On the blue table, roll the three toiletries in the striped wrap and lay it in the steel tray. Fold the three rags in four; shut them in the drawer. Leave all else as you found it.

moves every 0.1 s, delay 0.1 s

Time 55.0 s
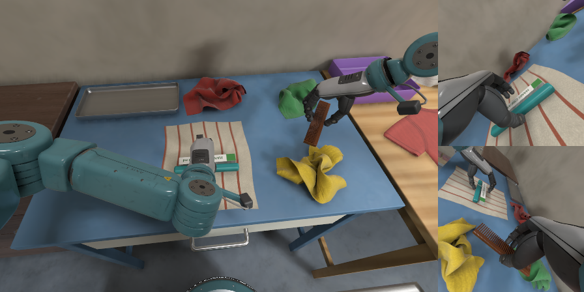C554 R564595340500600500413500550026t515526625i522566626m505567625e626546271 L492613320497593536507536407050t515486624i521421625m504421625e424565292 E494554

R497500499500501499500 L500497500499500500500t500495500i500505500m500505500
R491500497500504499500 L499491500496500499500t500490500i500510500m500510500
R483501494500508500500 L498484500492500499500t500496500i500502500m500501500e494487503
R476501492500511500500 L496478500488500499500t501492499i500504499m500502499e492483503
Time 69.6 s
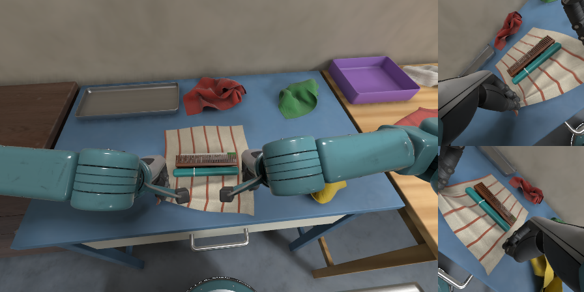C554 R518609301502598483491517598000t514547621i523551626m503547624e591568297 L468609297501599483509483402000t517460626i524449626m504453625e396557282 E494554

Ri500501500
Ri500501500m499504502
Rm499502501
Rt500499500
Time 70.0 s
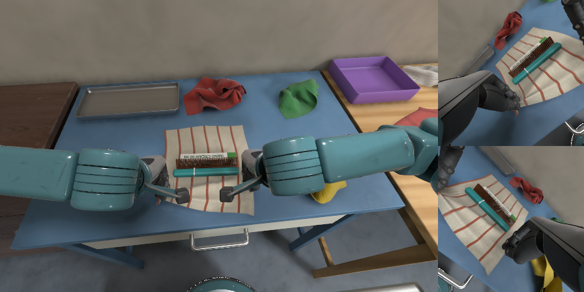C554 R518609301502598483491517598000t513544621i523549625m502551626e591568297 L468609297501599483509483402000t517460626i524449626m504453625e396557282 E494554

R499500500t500498500i501505501m499501500
R498501498501500500500t500490502i502511503m499507501
R497502497502500500500t501480502i502521503m501517501
R497503497503500500500t501479501i501524502m501516500
R498502497t501486500i499517500m501513499
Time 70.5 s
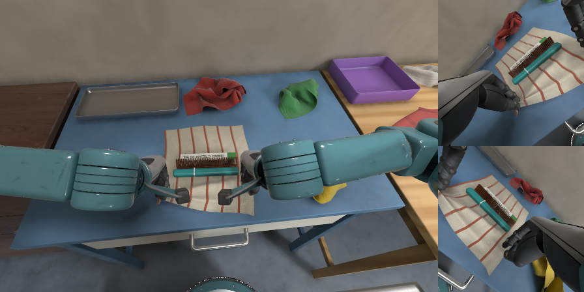C554 R517610300502599484491516598009t512534623i524557628m501559627e590568297 L468609297501599483509483402000t517460626i524449626m504453625e396557282 E494554

R498502497502500500500t501494500i499510498m501506499
R497502497503500501500t501499501i498502498
R497503496503500501500t501501501m501501500
R497503496503500500500i499498499m501500500
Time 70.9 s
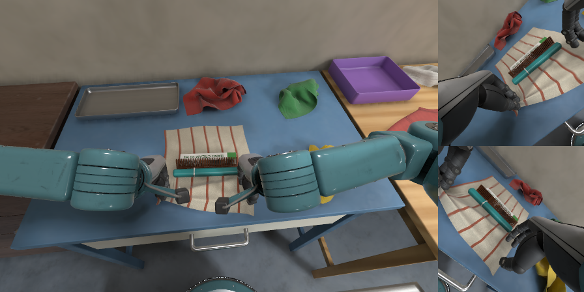C554 R516611299501599488491512599037t513520623i523574627m503571626e589570297 L468609297501599483509483402000t517460626i524449626m504453625e396557282 E494554

R498505497503500500500
R498506497504500500500t501501500
R498506497504500501500
R498506497504500501500i499499499
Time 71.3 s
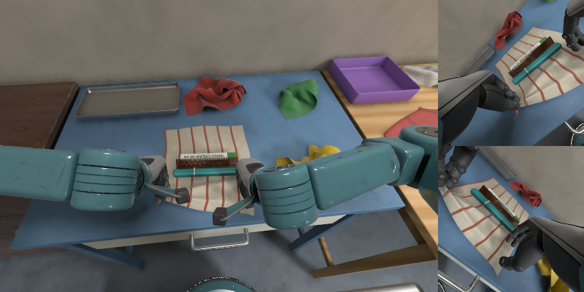C554 R515613298501600493491507599035t514522624i522572626m504571626e587572296 L468609297501599483509483402000t517460626i524449626m504453625e396557282 E494554

R499506497504500500500e497502500
R499506497504500500500t501501501e496502501
R500505498505500500500
R500504499504500500500
